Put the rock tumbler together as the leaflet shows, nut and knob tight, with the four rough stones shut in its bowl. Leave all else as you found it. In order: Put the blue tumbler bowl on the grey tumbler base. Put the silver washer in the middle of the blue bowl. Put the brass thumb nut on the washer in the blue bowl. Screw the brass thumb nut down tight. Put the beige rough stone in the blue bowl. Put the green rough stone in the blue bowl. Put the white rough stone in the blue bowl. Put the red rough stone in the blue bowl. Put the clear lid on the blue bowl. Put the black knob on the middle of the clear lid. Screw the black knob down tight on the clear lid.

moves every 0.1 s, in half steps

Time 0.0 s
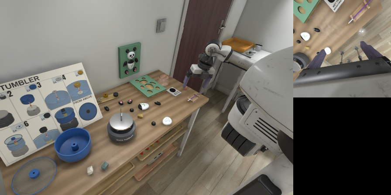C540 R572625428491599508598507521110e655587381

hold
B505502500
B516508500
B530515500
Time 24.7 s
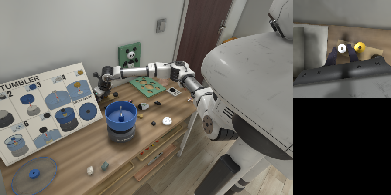C540 R437667436466592519548500588033e547601425

hold
hold
hold
R504474500
R514446498
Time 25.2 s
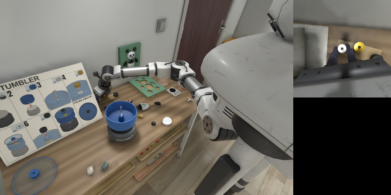C540 R437664436466592519548500588026e547600425

R539424489
R564422477500498500500
R579426466500496500500
R581428456e579464506
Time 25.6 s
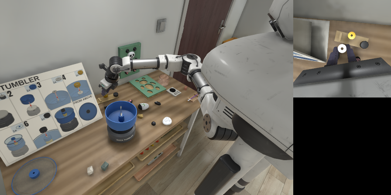C540 R450649431465592518546500589026e559591427

R578432445500496500500
R576432439
R572434430499496498500
R567436426
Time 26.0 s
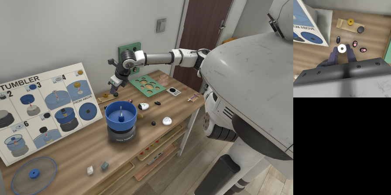C540 R465635419465592518544499590026e573584427

R559440418497496499500
R555442413
R547446406497496499500
R540452399499496498500
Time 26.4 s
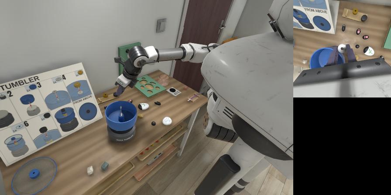C540 R476624401464592517542500591026e581576424

R531462394
R522474393500496500500
R510496412
R500514436
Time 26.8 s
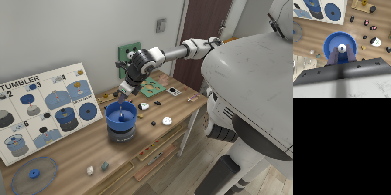C540 R480620383464592517541499591026e577569423

R496516467
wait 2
R502500499
hold
R500500500
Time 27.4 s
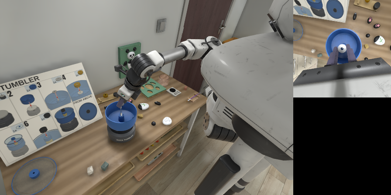C540 R479622380464592516541500591026e574568423

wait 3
R500504500
R500510500
R499518498
R499522498
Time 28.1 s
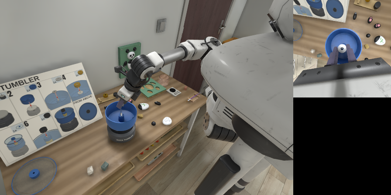C540 R479623380464592516541500591026e574569423

R500524500
R498522501e496518506
R500514500e498514505
hold
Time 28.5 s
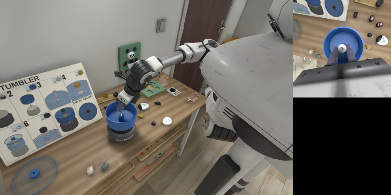C540 R479628380464592516540500591026e573572424

hold
R500500500
hold
R500508500
R500524500
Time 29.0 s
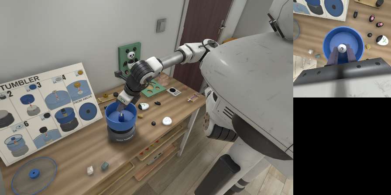C540 R479628380464592516541500591026e573572424

R500538500
R500544500
R500544500
R500542500
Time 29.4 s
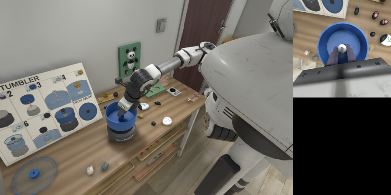C540 R479637380464592516540500591026e572575425

R500532500
R500516500
R502508499499500498497
hold
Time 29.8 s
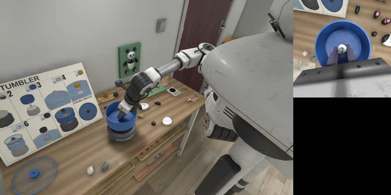C540 R479639380464592516540500591027e572577425

hold
hold
hold
hold
R501506502499500498514
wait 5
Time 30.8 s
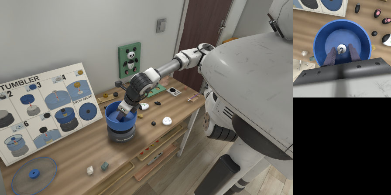C540 R479640380465592516540500592040e572577426

hold
hold
R500500500
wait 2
R500472500
R500440500500498500500
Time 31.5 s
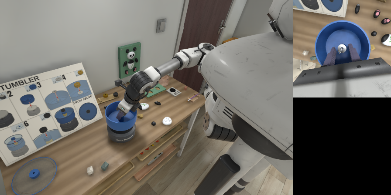C540 R479637380465592516540500592040e572576425

R502410505499490498500
R506402517498478496505
R505422550497458493500
R501456585497442488500
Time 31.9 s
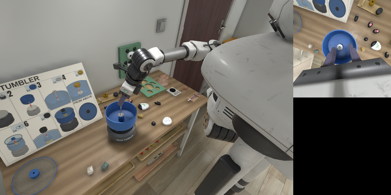C540 R480621384465593510526500597040e579572424

R494494608498432486500
R487518611500430485500e500562513
R476534607502430486500
R468542603505430487500
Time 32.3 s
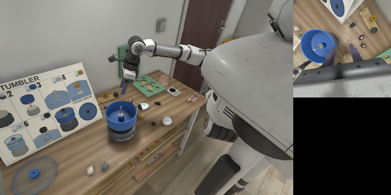C540 R476624408475597493474501597045e580584426

R460548600507430486500
R453552594509430487500
R446554588510430489500
R440558586513430490500
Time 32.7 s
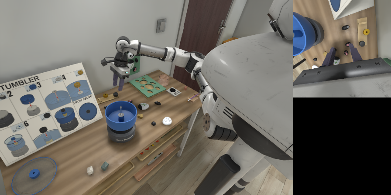C540 R467634427488599488432501573045e566589427

R433560581514430492500
R428562574516430491500
R424566565516430493500
R424566559517432494500
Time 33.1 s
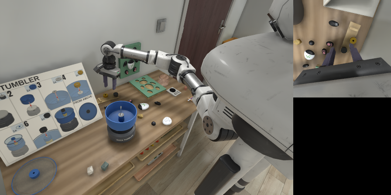C540 R455645439498600493408501539045e545592424

R436560542514442498500
R450548525511456500500
R472530511509476500500
R488510503
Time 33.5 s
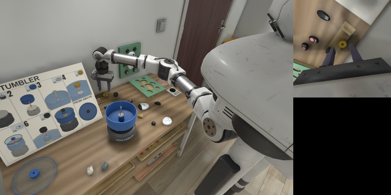C540 R444655445500600500400500508045e531596420

hold
hold
R500500500500500500500
hold
hold
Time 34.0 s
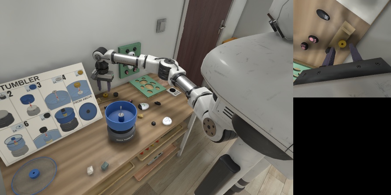C540 R445655445500600500400500508045e532596420

R499520498
R499540498
R499554498
R500552500
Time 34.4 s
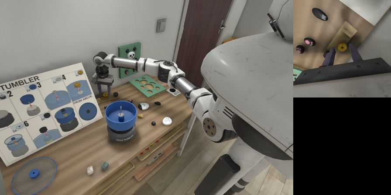C540 R444662445500600500400500508045e531599420

R500546500
R501540502
R500524500
hold
